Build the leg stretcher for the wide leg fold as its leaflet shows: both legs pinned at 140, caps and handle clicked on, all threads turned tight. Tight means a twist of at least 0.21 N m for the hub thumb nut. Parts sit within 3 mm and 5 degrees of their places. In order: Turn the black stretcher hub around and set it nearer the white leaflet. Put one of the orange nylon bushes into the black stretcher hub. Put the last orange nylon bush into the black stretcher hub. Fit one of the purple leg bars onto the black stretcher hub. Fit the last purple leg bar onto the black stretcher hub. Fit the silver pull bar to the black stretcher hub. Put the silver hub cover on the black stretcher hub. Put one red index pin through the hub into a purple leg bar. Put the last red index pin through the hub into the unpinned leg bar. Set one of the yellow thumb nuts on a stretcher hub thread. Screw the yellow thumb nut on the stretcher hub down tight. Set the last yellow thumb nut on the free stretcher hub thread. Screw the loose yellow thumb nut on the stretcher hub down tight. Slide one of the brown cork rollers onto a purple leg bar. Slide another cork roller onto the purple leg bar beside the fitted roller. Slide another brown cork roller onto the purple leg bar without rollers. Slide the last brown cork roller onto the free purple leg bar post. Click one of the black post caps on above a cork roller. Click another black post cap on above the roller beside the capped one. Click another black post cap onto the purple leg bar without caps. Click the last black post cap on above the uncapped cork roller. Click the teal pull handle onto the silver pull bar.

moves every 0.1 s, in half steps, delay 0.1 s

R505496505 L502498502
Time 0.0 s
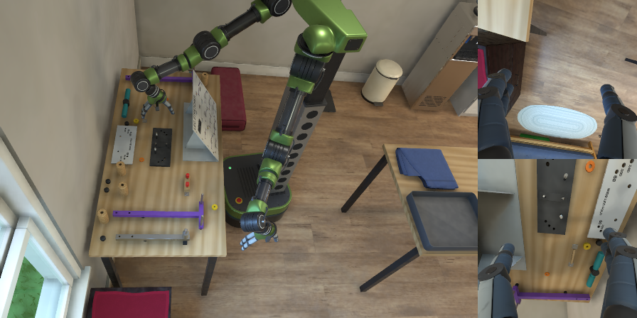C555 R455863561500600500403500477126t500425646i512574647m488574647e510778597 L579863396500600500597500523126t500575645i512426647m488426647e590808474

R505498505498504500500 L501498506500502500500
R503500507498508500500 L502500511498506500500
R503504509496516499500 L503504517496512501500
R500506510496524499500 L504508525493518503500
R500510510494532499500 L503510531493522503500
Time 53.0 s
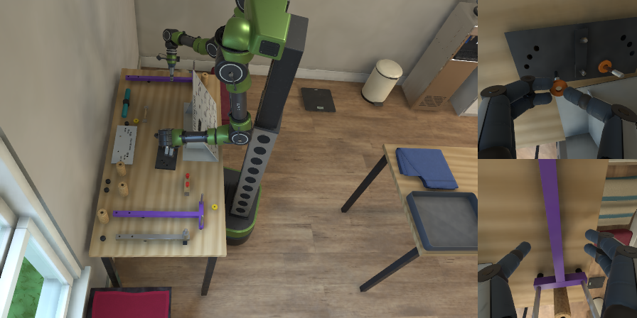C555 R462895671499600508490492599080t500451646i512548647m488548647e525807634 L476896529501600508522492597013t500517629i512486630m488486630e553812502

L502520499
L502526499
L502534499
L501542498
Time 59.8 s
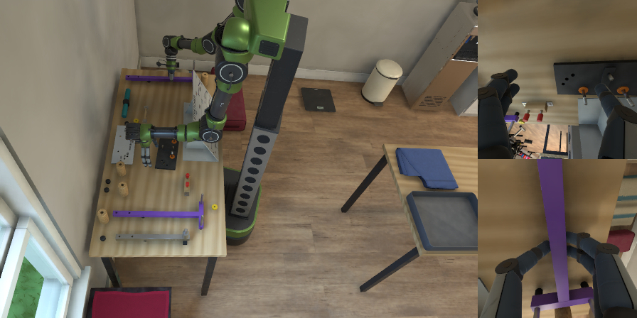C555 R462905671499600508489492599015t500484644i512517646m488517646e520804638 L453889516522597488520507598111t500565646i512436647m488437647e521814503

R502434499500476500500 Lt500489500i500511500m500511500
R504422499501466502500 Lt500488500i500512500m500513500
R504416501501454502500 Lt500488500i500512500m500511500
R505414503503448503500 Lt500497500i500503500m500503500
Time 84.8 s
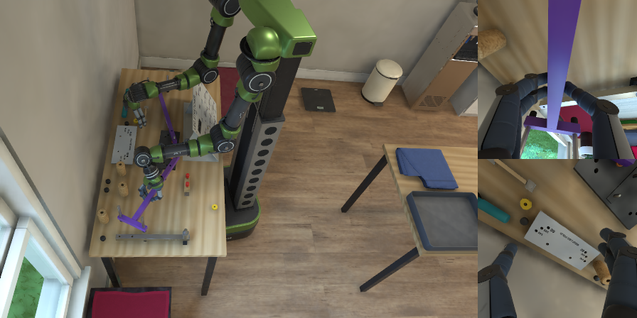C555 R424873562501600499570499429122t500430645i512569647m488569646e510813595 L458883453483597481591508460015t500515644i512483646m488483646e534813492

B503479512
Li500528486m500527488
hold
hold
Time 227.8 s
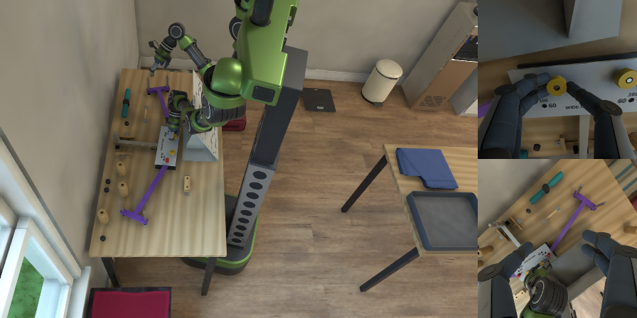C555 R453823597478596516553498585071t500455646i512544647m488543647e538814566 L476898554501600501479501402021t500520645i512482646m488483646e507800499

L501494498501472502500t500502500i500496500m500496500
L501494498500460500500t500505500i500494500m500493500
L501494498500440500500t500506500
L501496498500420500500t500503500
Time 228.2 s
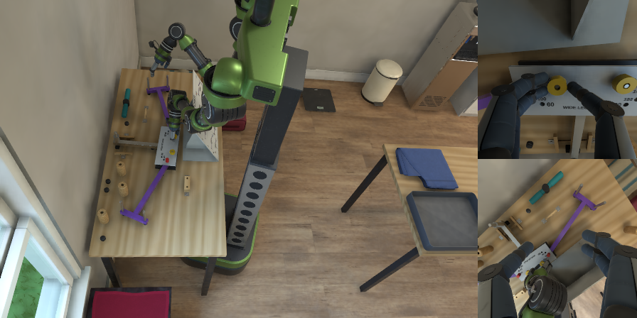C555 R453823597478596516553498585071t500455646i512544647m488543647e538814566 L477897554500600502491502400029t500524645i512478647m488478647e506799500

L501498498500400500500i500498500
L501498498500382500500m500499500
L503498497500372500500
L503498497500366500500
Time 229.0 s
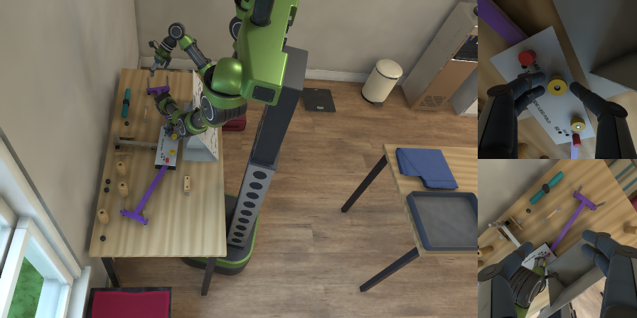C555 R453823597478596516553498585071t500455646i512544647m488543647e538814566 L477897554498600500591502458036t500527645i512474647m488474647e500801495

L502498499502362499500
L501498498502362499500
L501498498502362499500
L501498498502362499500
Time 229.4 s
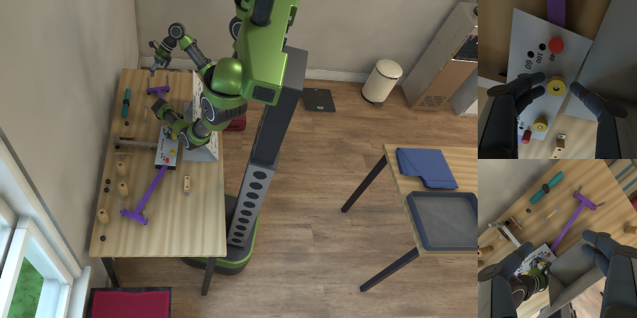C555 R453823597478596516553498585071t500455646i512544647m488543647e538814566 L477897555498600499595502532036t500527645i512474647m488474647e505807483

L502498499500364500500
L502498499502364499500
L502498499502368499500
L502500499502374501500
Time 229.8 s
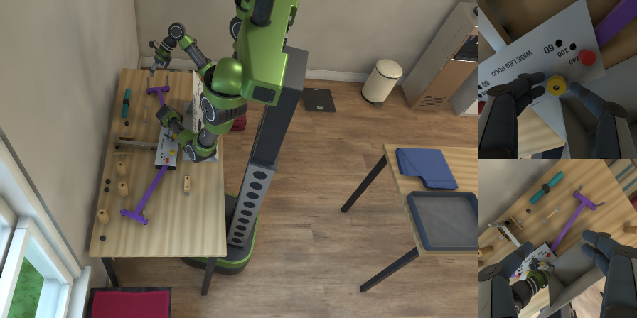C555 R453823597478596516553498585071t500455646i512544647m488543647e538814566 L477897555500600497548503588036t500527645i512474647m488474647e512812472

L502500501502394501500
L502502501502418501500
L503502503504446501500
L502502501502470499500
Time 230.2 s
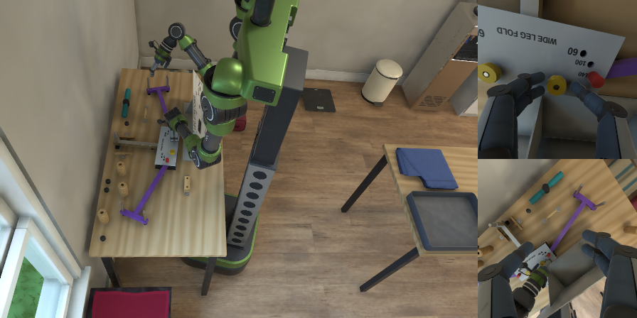C555 R453823597478596516553498585071t500455646i512544647m488543647e538814566 L476897555501600498488503599036t500527645i512474647m488474647e517813466

L502500499
hold
hold
hold
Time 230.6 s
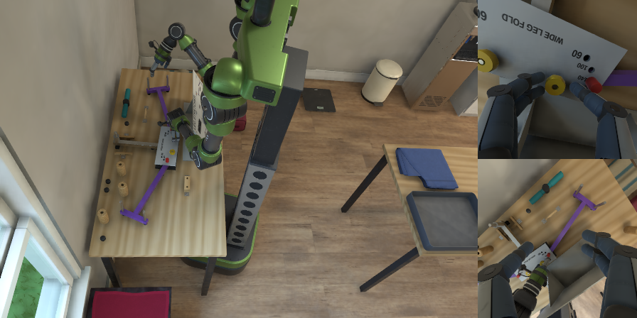C555 R453823597478596516553498585071t500455646i512544647m488543647e538814566 L477897555501600499475502597036t500527645i512474647m488474647e517813466

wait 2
L501500498500502500500t500492500i500505500m500505500
L501500498500504500500t500490500
L501500498500512500500t500496500i500505500m500505500
L501498498500520500500t500496500i500505500m500505500
L501498498501534502500t500501500i500501500m500505500
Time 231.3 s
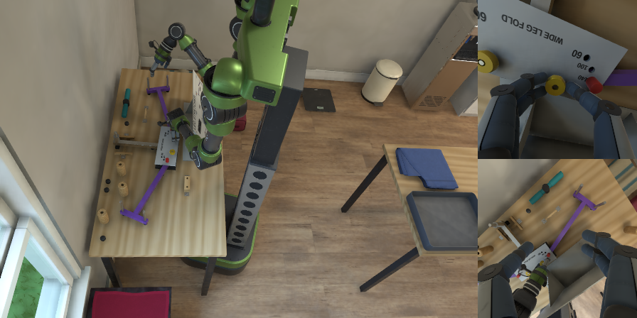C555 R453823597478596516553498585071t500455646i512544647m488543647e538814566 L477897555501600498477502597025t500520645i512478647m488478647e517813466

L501498498501548502500t500493498i500505499m500504499
L504500499500570500500t500481492i500515495m500513495
L504500499500590500500t500476489i500518493m500516493
L501498498500610500500t500475488i500519492m500517493
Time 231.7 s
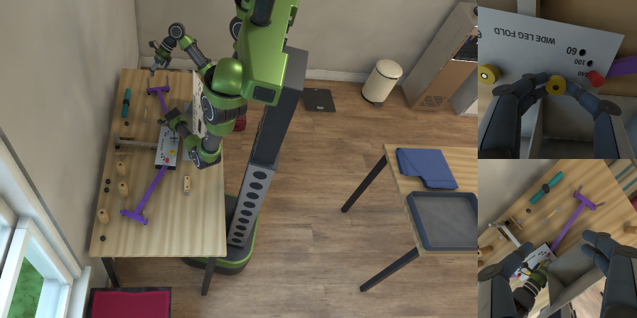C555 R453823597478596516553498585071t500455646i512544647m488543647e538814566 L477898555500600498500502600022t500519645i512480647m488481647e516813467

L501498498502626499500t500474487i500521491m500519492
L501496498501634498500t500471485i500524490m500521491
L501496498501638498500t500470484m500522491
L499496498501638498500i500525489m500522490
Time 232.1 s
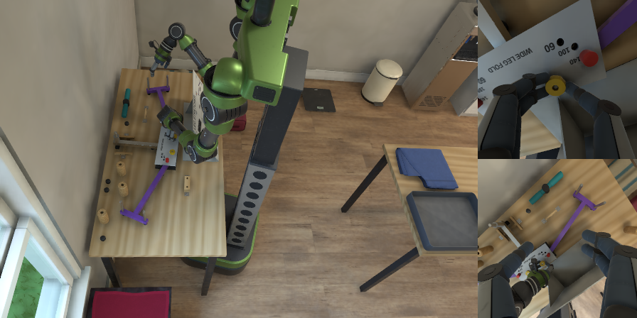C555 R453823597478596516553498585071t500455646i512544647m488543647e538814566 L477898555499600498559503581019t500518644i512480646m488482646e511811473

L499496498501638498500
L499496498501638498500
L498496499499638498500
L498496499500638500500
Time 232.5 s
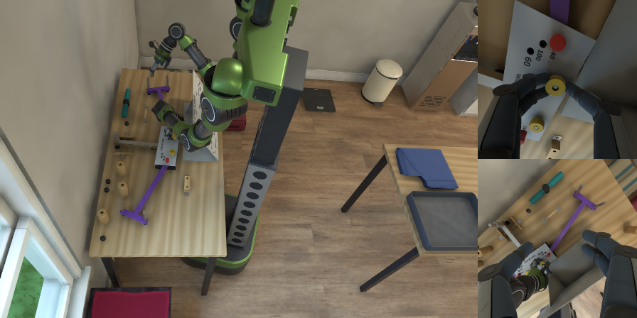C555 R453823597478596516553498585071t500455646i512544647m488543647e538814566 L477898554498600500598502519019t500518644i512481646m488483646e504806485

L498496501500638500500
L498496501500640500500
L498496501498640501500
L498496501498640501500
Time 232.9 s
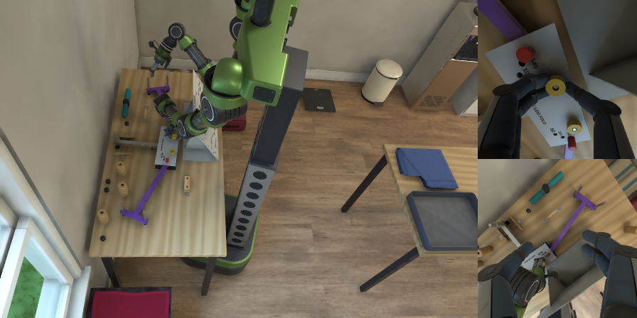C555 R453823597478596516553498585071t500455646i512544647m488543647e538814566 L477898554498600502585502447019t500518644i512481646m488483645e500800496

L499496502498638501500
L499496502498630501500
L499496502499618502500
L501496502501596502500
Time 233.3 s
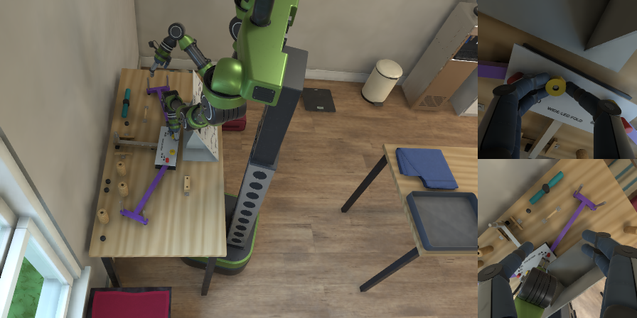C555 R453823597478596516553498585071t500455646i512544647m488543647e538814566 L476898553500600502527502404019t500518644i512481646m488483645e502797502

L501496502501572502500
L502496501501544502500
hold
hold
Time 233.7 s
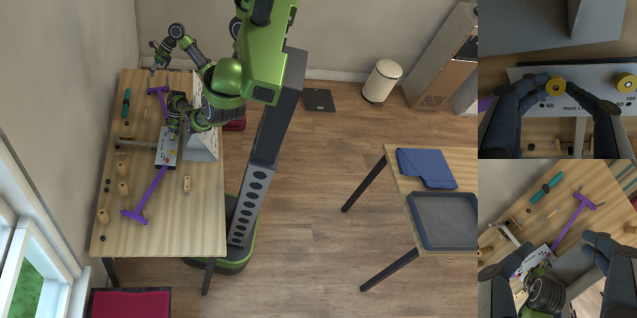C555 R453823597478596516553498585071t500455646i512544647m488543647e538814566 L476898554501600502482502402019t500518644i512481646m488483645e506800499

hold
hold
L501498498500500500500
hold
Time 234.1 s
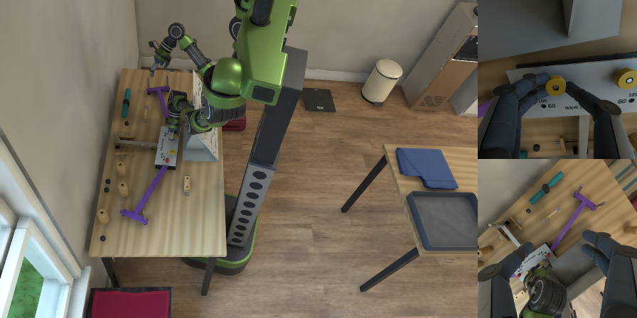C555 R453823597478596516553498585071t500455646i512544647m488543647e538814566 L476898554501600502479502402019t500518644i512481646m488483645e507800499

hold
hold
L501498498500500500500
hold
hold
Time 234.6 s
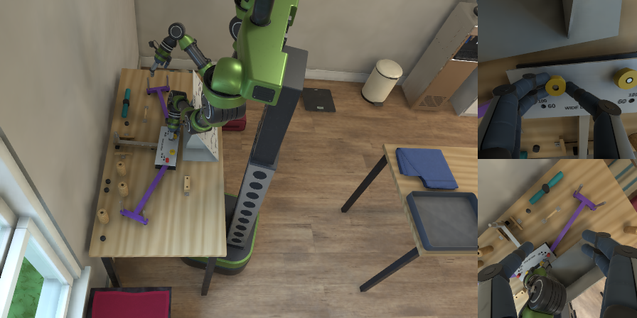C555 R453823597478596516553498585071t500455646i512544647m488543647e538814566 L476898554502600501479502402019t500518644i512481646m488483645e506800499

hold
Li500524489m500521491
L502498499501498504500t500485494i500512496m500510497
L504496501501494504500t500501500i500500501m500500501
L504494501501488504500t500502500i500499500m500499500
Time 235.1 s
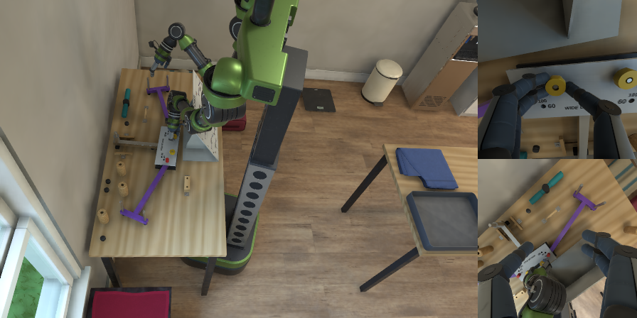C555 R453823597478596516553498585071t500455646i512544647m488543647e538814566 L476898554502600502479502402020t500518644i512480646m488482646e506800499

L502494501501480502500t500502500i500498500m500498500
L502494501501468502500t500502499i500496499m500496499
L502494499500452500500t500504500i500495500m500494500
L502494499500430500500t500505500
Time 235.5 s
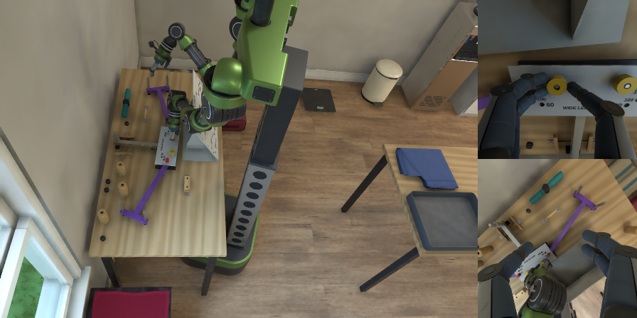C555 R453823597478596516553498585071t500455646i512544647m488543647e538814566 L476897554500600502491502400028t500523644i512477646m488479646e506799500

L501496498500410500500t500504501
L501496498500390500500
L503498497500376500500
L503498497499368498500
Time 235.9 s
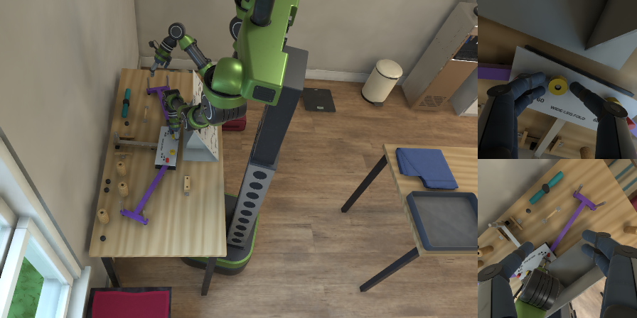C555 R453823597478596516553498585071t500455646i512544647m488543647e538814566 L476897554499600502539502408035t500527645i512474646m488475646e502798501

L503498497499364498500m500499500
L503498497499362498500
L503498497499362498500
L503498497499362498500
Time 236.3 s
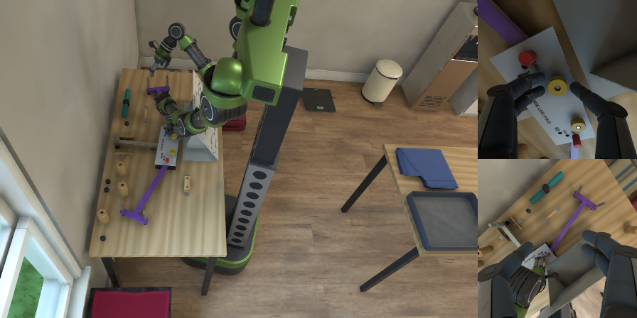C555 R453823597478596516553498585071t500455646i512544647m488543647e538814566 L477897554498600501591502458036t500527645i512474646m488474646e500800496

L503498497499362498500
L503498497500362500500
L504498499500362500500
L502498499500364500500
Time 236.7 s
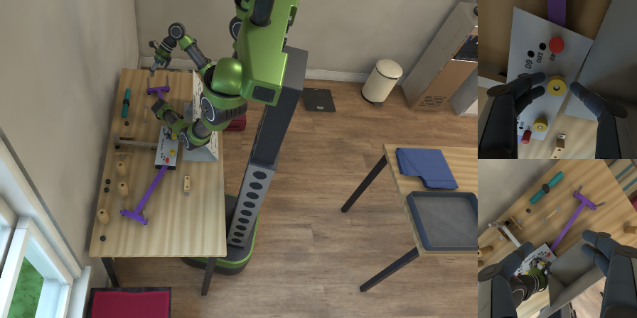C555 R453823597478596516553498585071t500455646i512544647m488543647e538814566 L477897554498600498595502532036t500527645i512474646m488474646e504806484

L502498499502364499500
L502498499502364499500
L502498499502364499500
L502500499502370501500
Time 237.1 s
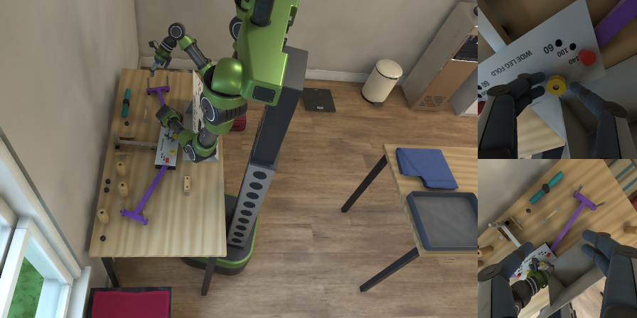C555 R453823597478596516553498585071t500455646i512544647m488543647e538814566 L477897555500600497548503588036t500527645i512474646m488474646e511811473

L500502500502382501500
L502502501502406501500
L502502501504432501500
L502500501502458501500
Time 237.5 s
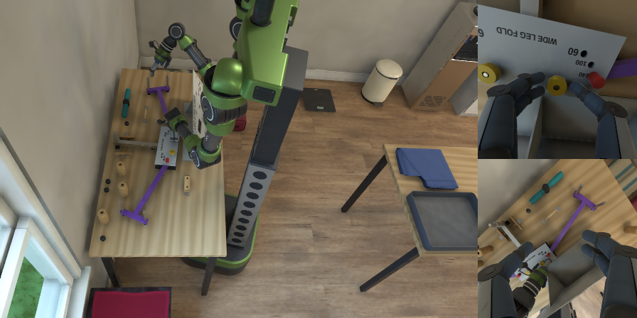C555 R453823597478596516553498585071t500455646i512544647m488543647e538814566 L476897555501600497488503599036t500527645i512474646m488474646e516813467

hold
hold
hold
hold
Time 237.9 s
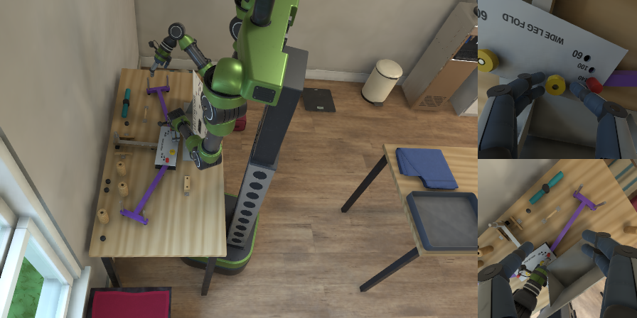C555 R453823597478596516553498585071t500455646i512544647m488543647e538814566 L477898555501600498475502597036t500527645i512474646m488474646e517813466

hold
L501500498500502500500t500492500i500508500m500508500
L501500498500506500500t500497500i500503500m500502500
L501500498500512500500t500486495i500511497m500510497
L501498498500520500500t500495500i500505500m500504500
L502498499500534500500t500500501i500499500m500503501
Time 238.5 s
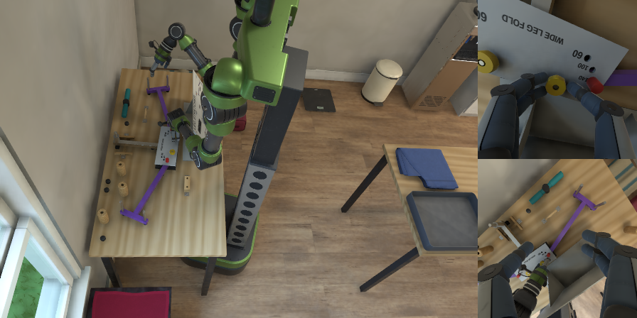C555 R453823597478596516553498585071t500455646i512544647m488543647e538814566 L477898555501600498477502597025t500521644i512479646m488479646e517813466

L502498499500550500500t500493498i500507498m500504499
L501500498500570500500t500480490i500517493m500514494
L501500498500590500500t500470483i500526489m500523490
L501498498502610499500
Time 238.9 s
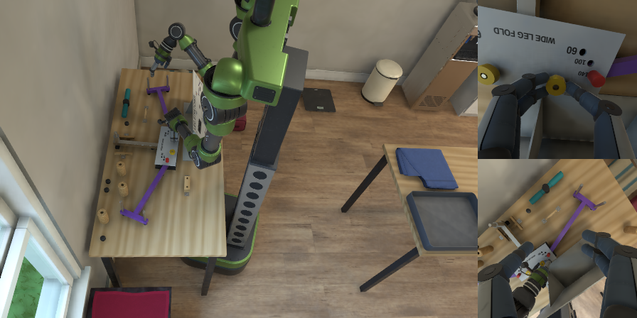C555 R453823597478596516553498585071t500455646i512544647m488543647e538814566 L477898555500600498500502600020t500519644i512481646m488482645e516813467

L501498498502624499500t500471485i500525490m500522491
L501496498501634498500
L501496498501638498500
L499496498501638498500
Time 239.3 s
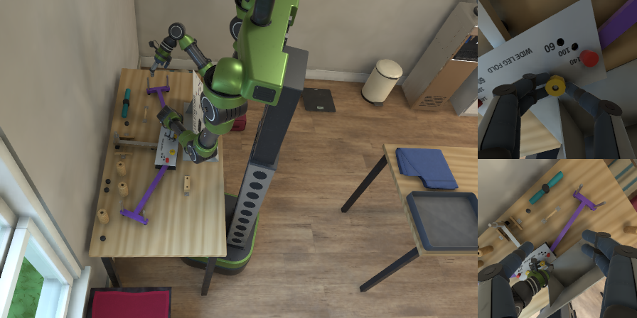C555 R453823597478596516553498585071t500455646i512544647m488543647e538814566 L477898555499600498559503581019t500518643i512481646m488482645e511811473

L499496498501638498500
L499496498501638498500
L499496498499638498500
L498496499499638498500
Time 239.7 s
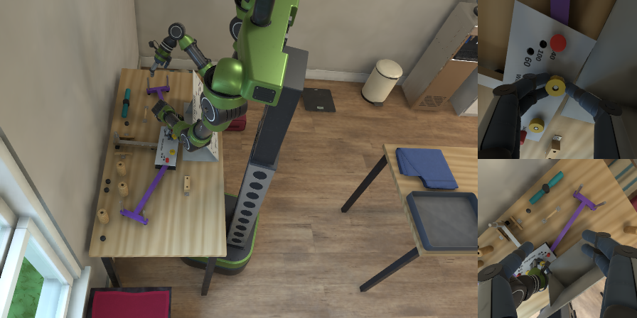C555 R453823597478596516553498585071t500455646i512544647m488543647e538814566 L477898554498600500598502519019t500518643i512481646m488482645e504806485

L498496499500640500500
L498496499500640500500
L498496501498640501500
L498496501498638501500
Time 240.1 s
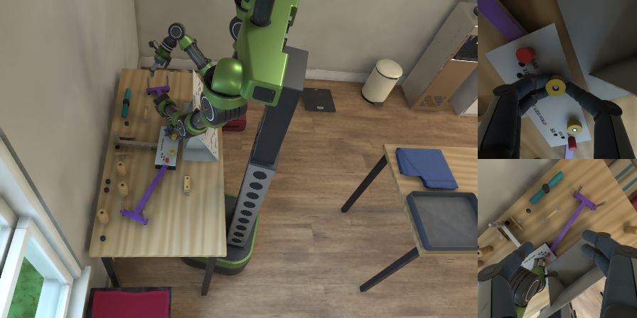C555 R453823597478596516553498585071t500455646i512544647m488543647e538814566 L477898554498600502585502447019t500518643i512482646m488483645e500800496

L498496501498638501500
L498496501498630501500
L499496502499620502500
L501496502499596502500
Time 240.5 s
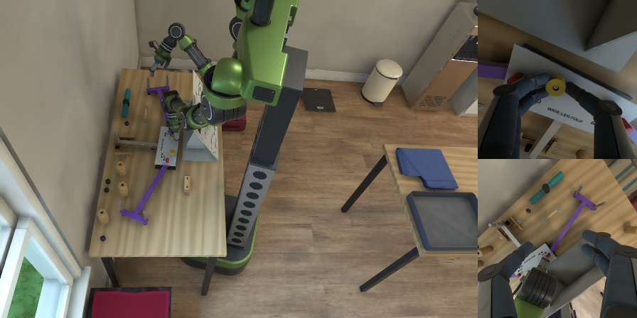C555 R453823597478596516553498585071t500455646i512544647m488543647e538814566 L476898554500600502527502404019t500518643i512482646m488483645e502797502

L501496502499572502500
L501496502501544502500
L502496501501522502500
hold
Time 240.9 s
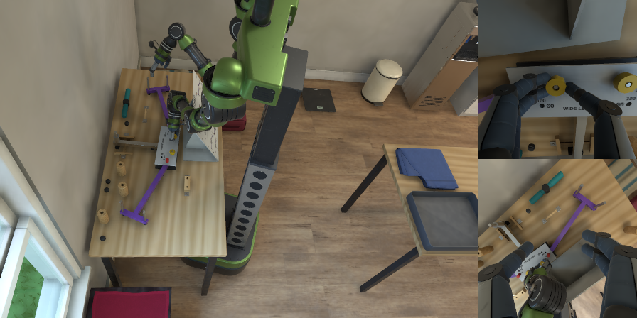C555 R453823597478596516553498585071t500455646i512544647m488543647e538814566 L476898554501600502482502402019t500518644i512482646m488483645e506799500

hold
hold
L501498498500500500500
hold
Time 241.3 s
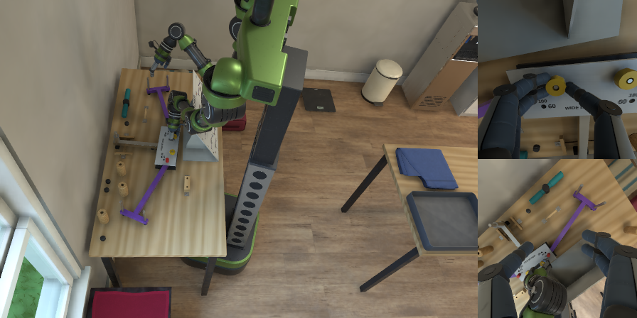C555 R453823597478596516553498585071t500455646i512544647m488543647e538814566 L476898554501600502479502402019t500518644i512482646m488483645e507800499

hold
hold
L501498498500500500500
hold
hold
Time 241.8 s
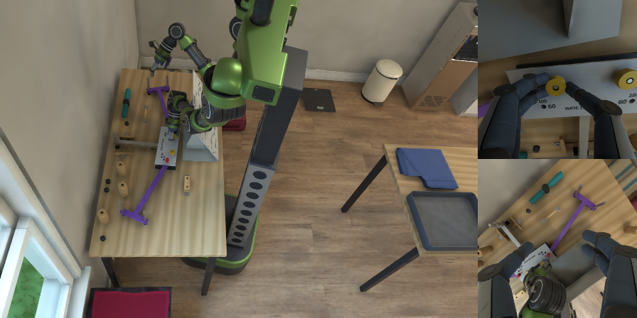C555 R453823597478596516553498585071t500455646i512544647m488543647e538814566 L476898554502600502479502402019t500518643i512481646m488482645e506800499

hold
Lt500473486i500524490
L502498499501498504500t500486494i500512496m500511496
L502496501501494504500t500501500i500500501m500500501
L502496501499488504500t500501500i500498500m500498500
